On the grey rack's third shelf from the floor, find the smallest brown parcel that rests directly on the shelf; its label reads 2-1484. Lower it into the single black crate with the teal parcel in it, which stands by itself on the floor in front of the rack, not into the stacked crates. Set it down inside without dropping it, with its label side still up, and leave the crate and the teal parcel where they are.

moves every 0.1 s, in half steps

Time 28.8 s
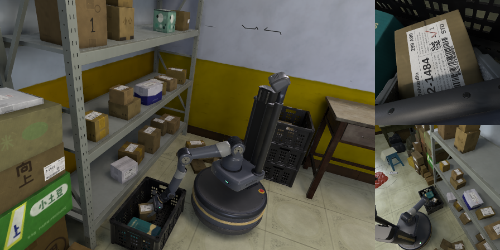C527 R466858579430569481473499596101e525735594

R500516500
R502516499
hold
hold
R502506501
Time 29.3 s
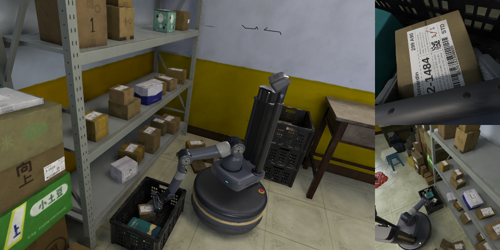C527 R465860579430569481473500596101e526738594

R502504501499500498509
hold
hold
hold
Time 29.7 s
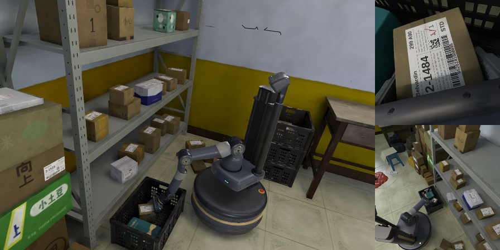C527 R466860579430569480473500596110e526738594

R500496500
R500486500
R500472500
R500452500
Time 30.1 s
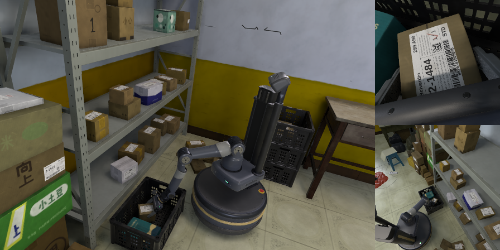C527 R466856579431569480473500596110e525735594

R502434499502500499500
R509418503503502495500
R521410506503504489500
R530410510504504484500
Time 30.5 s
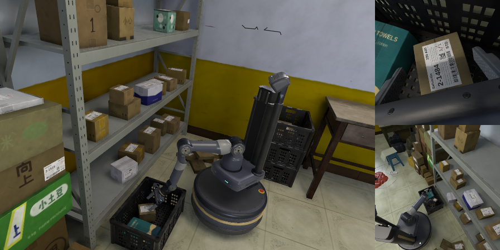C527 R468841580433572483474500597110e523716593

R535412510505506482500
R539414511505506482500
R539414511504506480500
R535424510503506482500
